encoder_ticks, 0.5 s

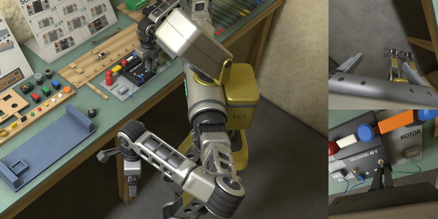R joints 47 107 -66 140 -89 70 84, 220 -352 913, -7 9 -99, -77 -64 -1, 8. L joints 1 115 23 126 -57 93 -138, 293 312 1115, 0 0 -100, 0 -100 0, 110. Torso joints 413. Base. Camera 278 1031 2279, -6 -64 -76, -100 5 4
2583,3270,1299,3636,1037,2845,3002,8,2057,3351,2306,3480,1404,3105,473,110,413,0,0,2048

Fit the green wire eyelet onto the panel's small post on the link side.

2579,3273,1299,3635,1036,2846,2945,0,2056,3352,2307,3479,1405,3105,473,110,413,0,0,2048
